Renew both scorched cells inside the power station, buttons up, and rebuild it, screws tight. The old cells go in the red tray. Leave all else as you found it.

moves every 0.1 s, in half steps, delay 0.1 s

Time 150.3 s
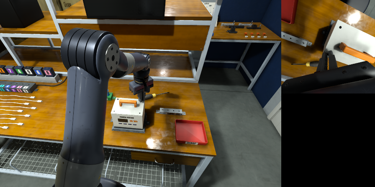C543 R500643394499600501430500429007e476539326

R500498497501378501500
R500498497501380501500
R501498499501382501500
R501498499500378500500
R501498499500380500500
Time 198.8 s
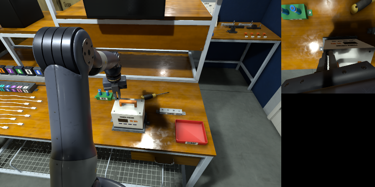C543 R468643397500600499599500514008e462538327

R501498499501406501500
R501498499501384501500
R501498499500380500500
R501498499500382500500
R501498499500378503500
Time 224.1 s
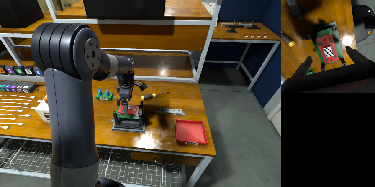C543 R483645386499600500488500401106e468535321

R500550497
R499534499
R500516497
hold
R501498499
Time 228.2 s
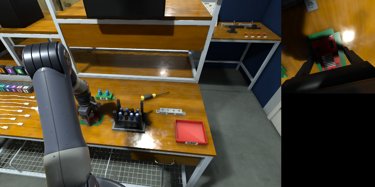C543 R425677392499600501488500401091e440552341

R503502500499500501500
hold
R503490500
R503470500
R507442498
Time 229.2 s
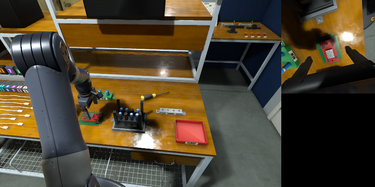C543 R435656391499600500488500401104e449539328

R587434488
R584440488
R590448488
R597468486
R603484486
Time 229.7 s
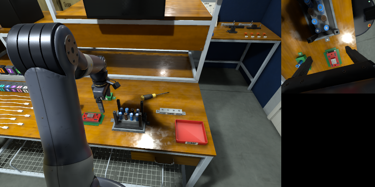C543 R459640388499600500488500401104e459533319

R601494487
R590498488
R566500490
R544500494
hold
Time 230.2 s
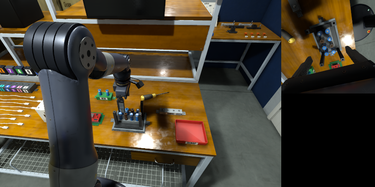C543 R482639386499600500488500401104e467533317

hold
hold
R501498499
R500500497500500500460
R494508492500500500460
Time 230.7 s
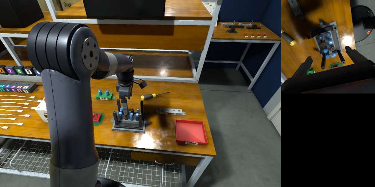C543 R483639386499600500488500401104e467533317

R487518488500500500460
R485524486500500500460
R487526488500500500460
R491526489500500500460
R493528490500500500460
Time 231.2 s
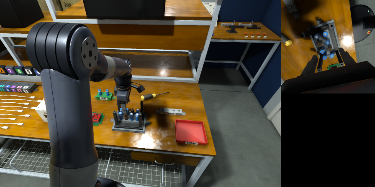C543 R480645383499600500488499401059e466533319

R494530495501500501468
R496528496
R500516497500500500500
hold
hold
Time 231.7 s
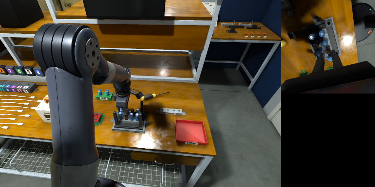C543 R479651382499600500488500401022e467535321

R501512499
R501524499
R501530499
R501526499
hold
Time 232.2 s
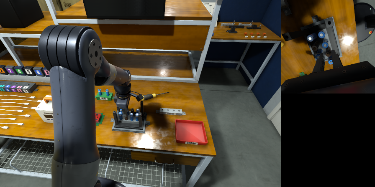C543 R479656382499600500488500401022e467536324

R501504499
hold
hold
R500498497500500500478
hold
hold
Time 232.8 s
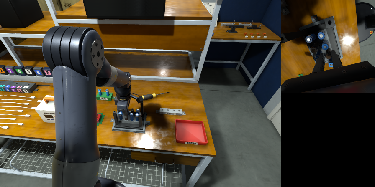C543 R479658382499600500488500401018e468537325

hold
R500496500
R500482500
R500464500
R501442499
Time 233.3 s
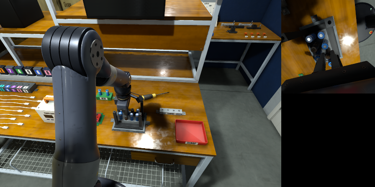C543 R479655382499600500488500401017e467536323

R501422499
R503404497
R508400497
R524418495
R545442490
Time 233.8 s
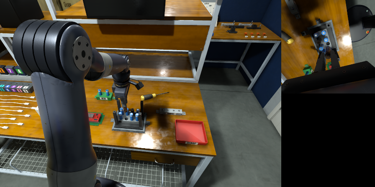C543 R479635382499600500488500401017e465530312

R572468484
R593488482
R604500479
R607506479
R602512480
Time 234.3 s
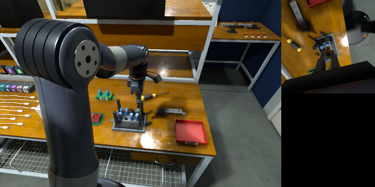C543 R502627377499600500488499401017e473530309

R604518479
R605522480
R602524480
R600524480
R601524479
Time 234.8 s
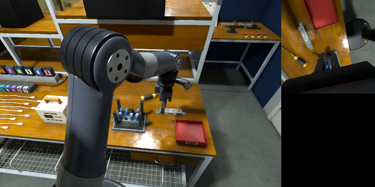C543 R531633372499600499488499401017e487535313

R604524479
R604524479
R600524480
R594522480
R577518484
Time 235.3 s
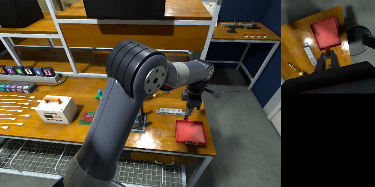C543 R559639367499600499488499401017e503545316

R555512488
R527506495
R507500498
R499498499
hold
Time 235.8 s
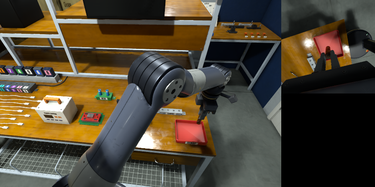C543 R569642365499600499488499401017e508549317

R499498499501500501500
hold
R499508499
R499524499
R500548497
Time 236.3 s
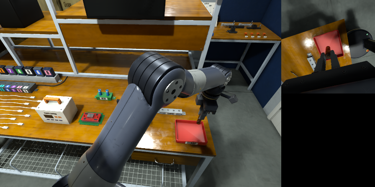C543 R569643365499600500488500401017e509550317

R501570496
R500578494
R499566499
R499544499
R497528497
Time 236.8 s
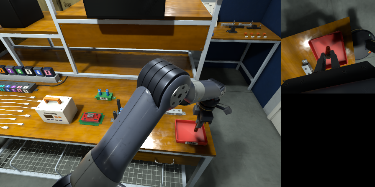C543 R569661364499600500488500401017e514557321

R499514499
hold
hold
R499500499500500500510
R499500499500500500505
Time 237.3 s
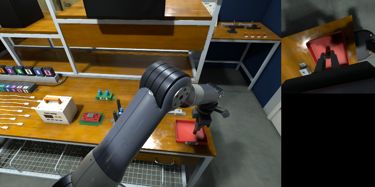C543 R569664364499600500488500401017e514558321

hold
hold
R499494499
R497478500
R493460502
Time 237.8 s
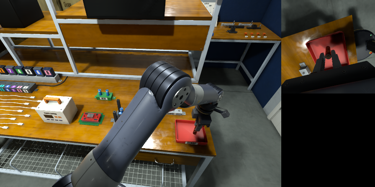C543 R569663364499600500488499401022e514557321

R476452505
R455452510
R429464519
R411474526
R404480528
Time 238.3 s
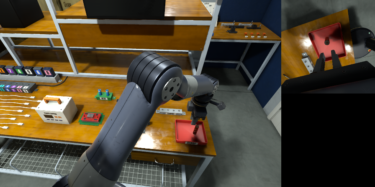C543 R560653367499600500488500401022e506549319

R404482528
R402482527500500500500
R401480528
R402480527
R402480527
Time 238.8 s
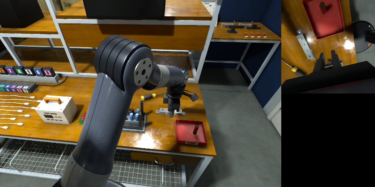C543 R531647376499600500488500401022e488539320

R401480528
R404482528
R404482528
R404482528
R408484527
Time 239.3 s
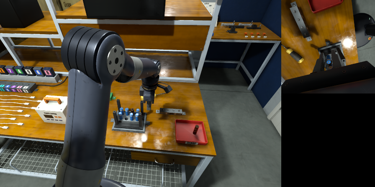C543 R507643383499600500488500401022e478536320

R419492523
R443516515
R465538509
R483548504
R496544502500500500500
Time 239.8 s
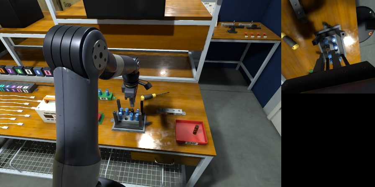C543 R488645389499600500488500401022e470536323

R501526499
R501506499
hold
hold
R501512499
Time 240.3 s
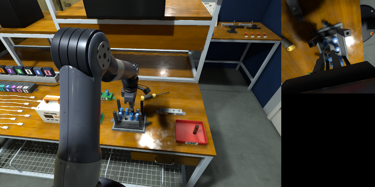C543 R487651389499600500488500401022e471538326

R500524497
R500528497
R501524499
R500516497
hold
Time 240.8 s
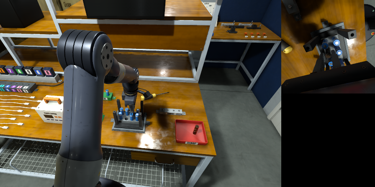C543 R487658389499600500488499401022e472541329

hold
R501498499
R501498499500500500478
hold
hold
hold
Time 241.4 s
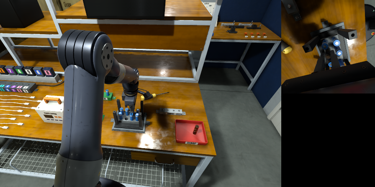C543 R487658389499600500488499401017e472541329

R501496499
R501482499
R501462499
R500436497
R500414497
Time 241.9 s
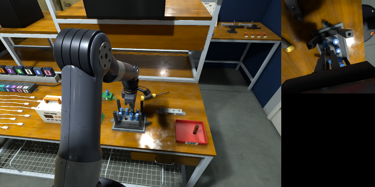C543 R487650389499600500488500401017e471538325

R503402497
R510400495
R532420489
R556448481
R580476473
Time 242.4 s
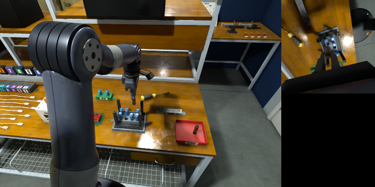C543 R494628387499600500488500401017e470532314

R598496468
R607510463
R605518463
R603526465
R602530466
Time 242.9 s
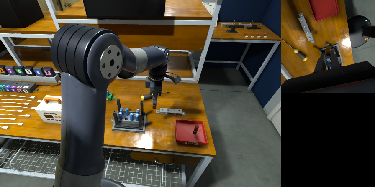C543 R521630378499600500488499401017e481534314

R600532465
R600532465
R600532465
R596530466
R577522473
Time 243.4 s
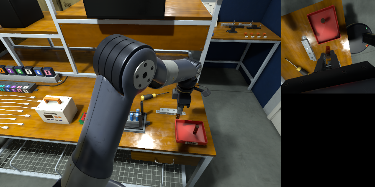C543 R549640368499600499488499401017e497541316

R556516481
R529508489
hold
hold
R497498500501500501500
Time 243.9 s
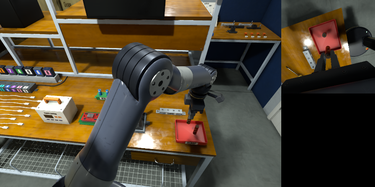C543 R557642366499600499488499401017e501544316

hold
R499498499
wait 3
R497498500
hold
hold
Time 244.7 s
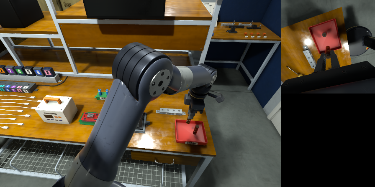C543 R556642366499600500488500401017e501544316

hold
R499516499
R499538499
R499562499
R500576500
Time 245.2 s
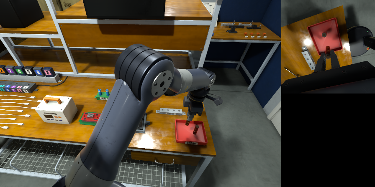C543 R556650366499600500488500401017e503546318

R500572500
R499556499
R498536496
R500520497
R500508500
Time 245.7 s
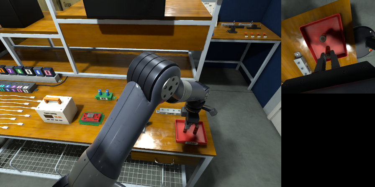C543 R556663366499600500488500401017e507552321

hold
hold
R499500499500500500511
hold
hold
hold
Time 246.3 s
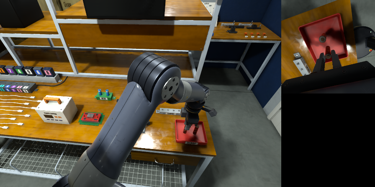C543 R556664366499600499488499401026e508552322

R497486500
R496466502
R481450509
R458444522
R435448535
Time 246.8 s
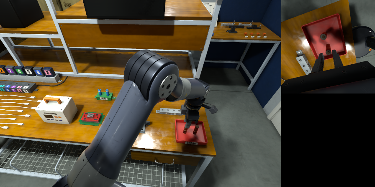C543 R554656368499600500488500401028e503547320

R417460546
R409468549
R407468551500500500500
R407468551
R406468552
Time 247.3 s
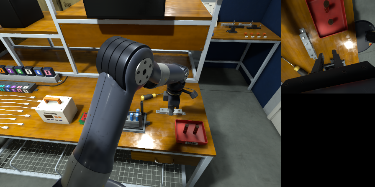C543 R531646380499600500488499401028e489541323

R407472553
R409474552
R406478552
R407488551
R405496554500500500500
